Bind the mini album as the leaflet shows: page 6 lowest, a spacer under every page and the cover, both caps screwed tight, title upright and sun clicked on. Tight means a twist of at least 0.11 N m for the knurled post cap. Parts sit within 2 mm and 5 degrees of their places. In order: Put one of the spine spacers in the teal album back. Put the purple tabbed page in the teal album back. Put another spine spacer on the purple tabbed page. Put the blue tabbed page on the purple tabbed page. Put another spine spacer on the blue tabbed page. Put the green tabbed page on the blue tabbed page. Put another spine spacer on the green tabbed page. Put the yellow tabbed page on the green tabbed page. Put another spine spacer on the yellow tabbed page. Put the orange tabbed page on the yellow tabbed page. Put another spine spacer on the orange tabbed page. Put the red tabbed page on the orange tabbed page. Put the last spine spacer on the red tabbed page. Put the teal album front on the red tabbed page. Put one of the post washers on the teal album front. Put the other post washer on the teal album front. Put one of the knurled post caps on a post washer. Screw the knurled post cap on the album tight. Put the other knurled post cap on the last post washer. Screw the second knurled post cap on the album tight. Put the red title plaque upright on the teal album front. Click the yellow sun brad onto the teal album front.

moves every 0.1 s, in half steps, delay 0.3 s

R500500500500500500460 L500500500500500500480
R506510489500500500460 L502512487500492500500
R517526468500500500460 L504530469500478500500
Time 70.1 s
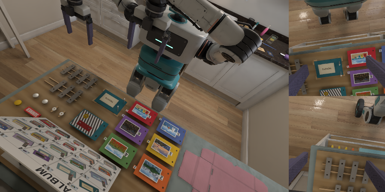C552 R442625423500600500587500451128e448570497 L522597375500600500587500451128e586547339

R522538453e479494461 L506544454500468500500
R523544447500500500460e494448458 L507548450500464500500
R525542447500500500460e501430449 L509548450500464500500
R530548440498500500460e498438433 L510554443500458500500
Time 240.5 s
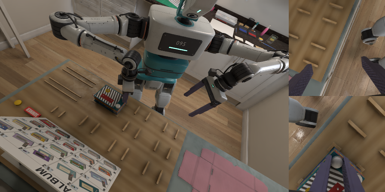C552 R511658354501600500492500400024e441588384 L589635341465594500498499600109e681569371

hold
hold
hold
hold
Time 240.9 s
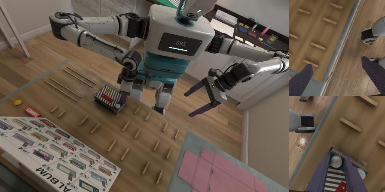C552 R510658354500600500486500401031e442588383 L589635340465594500498499600109e681569371

R502500500500454500500
R502500500500408500500
R500500500500390500500e500498500
R498500502500390498500
R500500500500390498500
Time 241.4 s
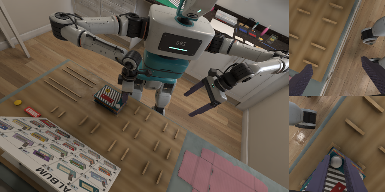C552 R511658354500600500510500401031e442588383 L589635341465594500498499600109e681569371

R500500500500388500500
R500500500500388502500e501498496
R500500500500388500500
R500502500500388500500
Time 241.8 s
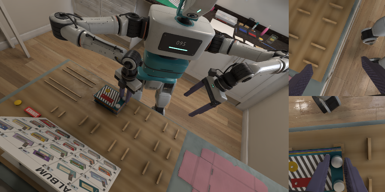C552 R511658354500600500586500449031e441588383 L589635341465594500498499600109e681569371

R500502500500390500500e500498500
R500500500500390500500
R500498500500388500500
R500498500500388500500
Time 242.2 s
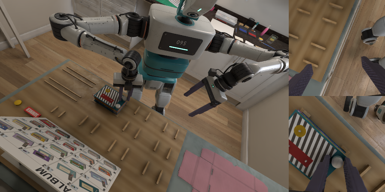C552 R511658354500600500598500520031e441589383 L589635341465594500498499600109e681569371

R500500500500390500500e498500500
R500500500500390500500
R500500500500388500500
R500500500500388500500e500496500
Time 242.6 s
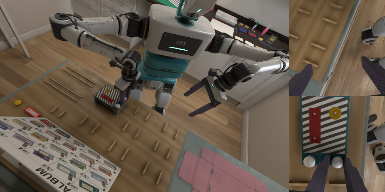C552 R511658354500600500551500586031e441589383 L589635341465594500498499600109e681569371

R500500500498388500500
R500500500498390500500
R500500500500390500500
R500500500500388500500
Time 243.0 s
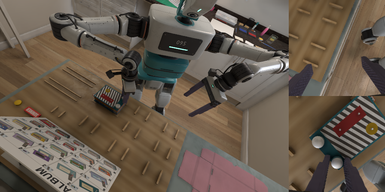C552 R511658354500600500470500596031e442588383 L589635341465594500498499600109e681569371

R500500500500388500500e502494500
R500500500500390500500
R500500500500390500500
R500500500500388500500
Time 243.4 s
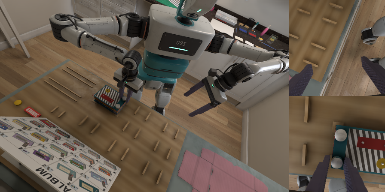C552 R511658354500600500409500542031e441589383 L589635340465594500498499600109e681569371

R500500500500388500500
R500500500500390500500e502498500
R500500500500396500469
R500500500500432500500
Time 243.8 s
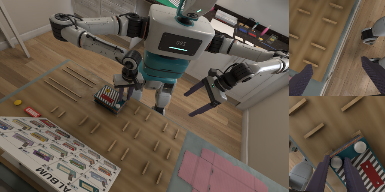C552 R511658354500600500408500461031e442589383 L589635341465594500498499600109e681569371

R500500500502474500500
hold
R500500500500500500500
hold
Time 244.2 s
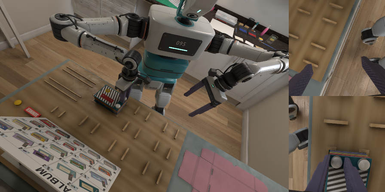C552 R511658354500600500447499415031e441589383 L589635341465594500498499600109e681569371

hold
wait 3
R498500498500544500500
R498500498500588500500
R498500498500604500500e498494502
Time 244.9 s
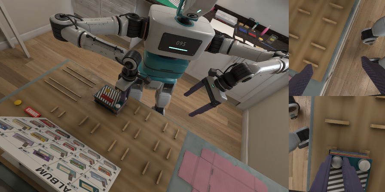C552 R511658354500600500448500415024e442589383 L589635341465594500498499600109e681569371

R500502498498606500500
R500502498500606500500
R498500498500606500500
R498500498500606502500
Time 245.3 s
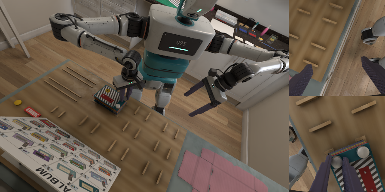C552 R511658354500600500405500469024e441589383 L589635341465594500498499600109e681568371

R500500498500606502500e500496498
R500500498500606500500
R500500498500606500500
R500500498500606502500
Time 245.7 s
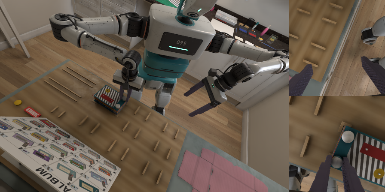C552 R511658354500600500411500546024e441589383 L589635341465594500498499600109e681569371

R500500498500606502500e500496498
R500500498500604502500
R500500498500604500500
R500500498500606500500e502496500
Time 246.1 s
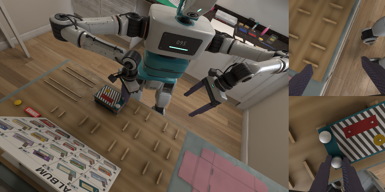C552 R511658354500600500471500596024e441589383 L589635341465594500498499600109e681569371

R500500498500606500500
R500500498500606500500
R500500498500606500500
R500502498500606500500e502494500
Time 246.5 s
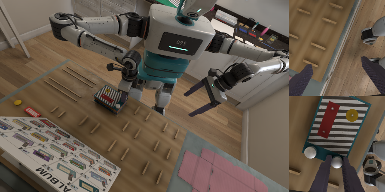C552 R511658354500600500547500588024e441588383 L589635341465594500498499600109e681569371

R500502498500606500500
R500500498500606500500
R500500498500606500500
R500500498500604500500
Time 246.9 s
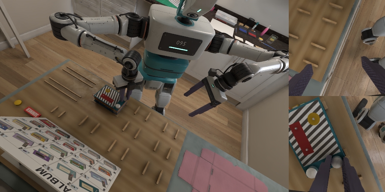C552 R511658354500600500593500538024e441588383 L589635341465594500498499600109e681569371

R498500498500606500500
R498500498500606500500e498494502
R500500500500598500500
R500500500500562500500
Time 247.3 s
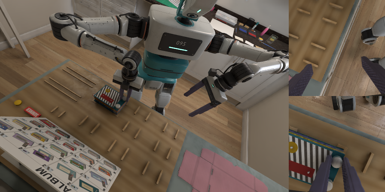C552 R511658354500600500588500452024e441589383 L589635341465594500498499600109e681569371

R500500500500524500500
hold
hold
hold
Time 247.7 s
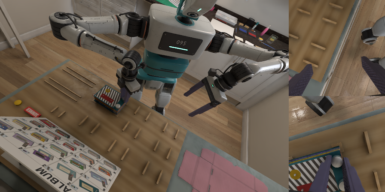C552 R510658354500600500557500418024e441588383 L589635341466594500498499600109e681569371

hold
R502500500500500500515
R502500500500500500510
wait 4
R498496502
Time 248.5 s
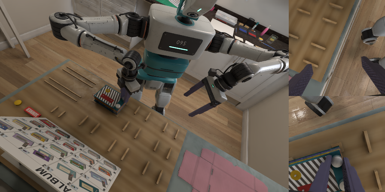C552 R511658354500600500556500417034e441588383 L589635341465594500498499600109e681569371

R500482502
R494466499500496500500
R474454491500484500500
R446454485500470500504
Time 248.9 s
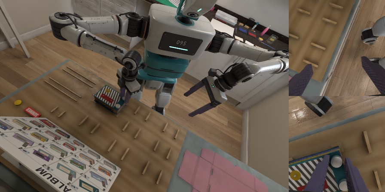C552 R511658354500600500556500417034e441588383 L589635341465594500498499600109e681569371

R419476478500456500500
R400502474500444500500
R393512473500440502500
R393512473500438502500
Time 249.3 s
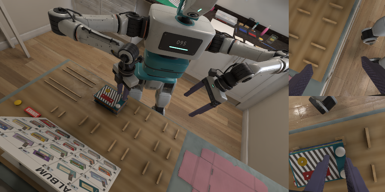C552 R505649352500600500566499425034e439586389 L589635340465594500498499600109e681569371

R393512471500438502500
R393512471498438502500
R393512471498438502500
R393512471498438502500
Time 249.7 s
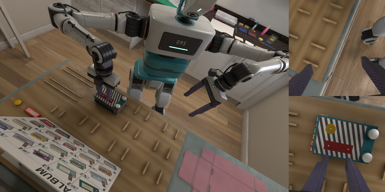C552 R482650347501600500591499459038e433589403 L589635341465594500498499600109e681569371

R393512469498438502500
R393512469498440502500
R393512471498440502500
R393512471498438502500
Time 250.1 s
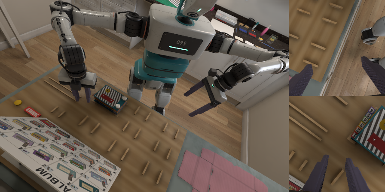C552 R459652341501600500600499504038e432591411 L589635341465594500498499600109e681569371

R393512469498438502500
R393512469498438502500
R395512469498440502500e510494457 Le500502500
R403516471498444502500e513492451
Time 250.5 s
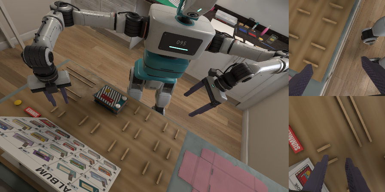C552 R436655335501600500588499548038e432591410 L589635341465594500498499600109e681569371

R429520477499458504500
R456526484499474504500
R480518491499488504500
R495506495498496502500
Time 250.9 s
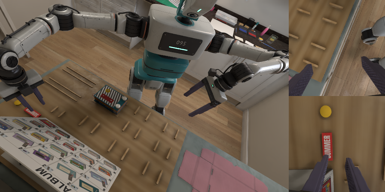C552 R411658329502600500556499583038e434590399 L589635341465594500498499600109e681569371

hold
hold
R500500500
hold
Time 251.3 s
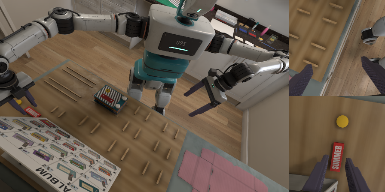C552 R407661328500600500549500587038e435591398 L589635341465594500498499600109e681569371

R500512500
R502530500
R502540500
R502538500
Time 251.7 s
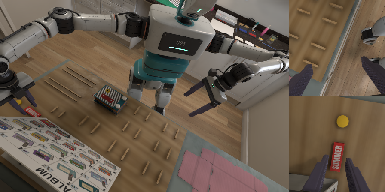C552 R407662328500600500549500587038e435591398 L589635341465594500498499600109e681569371

R500524500
R500510500
hold
R500500500500500500462
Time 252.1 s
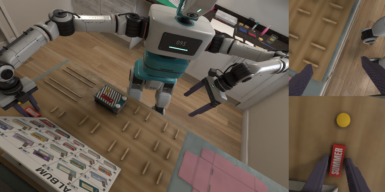C552 R408670328500600500549500587038e435593397 L589635341465594500498499600109e681569371

hold
hold
hold
hold
R500488500
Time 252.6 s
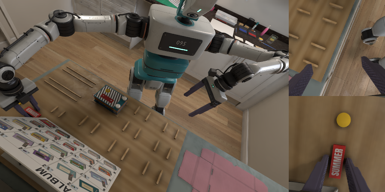C552 R408670328500600500549500587028e435593397 L589635341465594500498499600109e681569371

R500470500
R517452505
R541442513
R567452522
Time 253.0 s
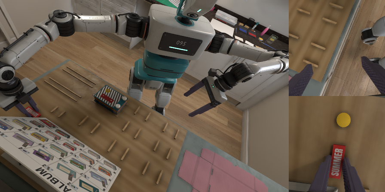C552 R408669328500600500549500587025e435593397 L589635341465594500498499600109e681569371

R591474530
R604486534
R608490535
R608490535
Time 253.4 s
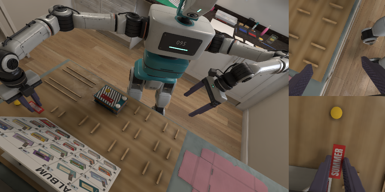C552 R418658331499600499549501587025e432591407 L589635341465594500498499600109e681569371

R608490535
R610490535
R608492535
R608492535
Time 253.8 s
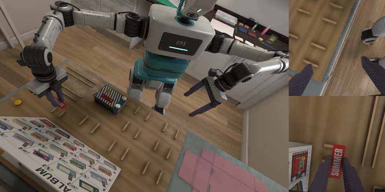C552 R441655338499600499549502587025e431591413 L589635341465594500498499600109e681569371

R610490533
R608490533
R608490533e507488462 Le500500500
R591496530
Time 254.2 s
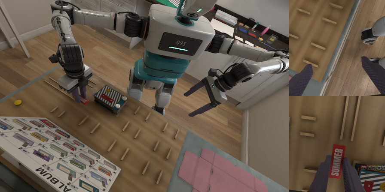C552 R462653344499600499549501587025e431591413 L589635341466594500498499600109e681569371

R567504520
R539508513
R515504505
hold
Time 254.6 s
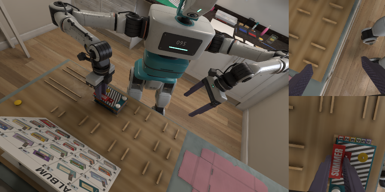C552 R485651352499600499549501587025e433589404 L589635341466594500498499600109e681569371

hold
hold
hold
hold
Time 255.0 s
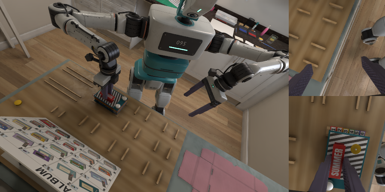C552 R488652353500600500549500587025e433589403 L589635341465594500498499600109e681569371

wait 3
R500516500500502500500
R500530500
R500530502
R500522502
R500516500
